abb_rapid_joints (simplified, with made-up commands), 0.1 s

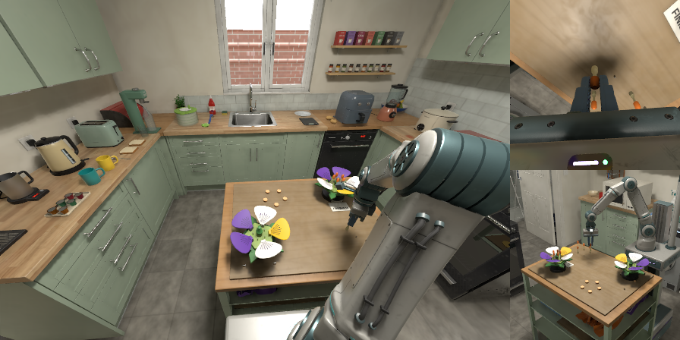R joints 50 21 15 113 -8 47 -82, 419 -271 138, 1 -1 -100, 79 -62 1, 12. Torso joints 580. Base. Camera 11 144 707, 81 -5 -59, -6 -100 0
MoveAbsJ [49.9,20.7,15.4,113.1,-7.5,46.6,-82.3], v10, fine, tool0;
g_MoveTo 12.1;
Set_torso [579.6];
Set_base [0.0,0.0,0.0];

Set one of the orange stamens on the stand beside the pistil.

MoveAbsJ [46.3,13.7,17.4,117.8,-5.4,49.1,-77.9], v400, fine, tool0;
g_MoveTo 9.7;
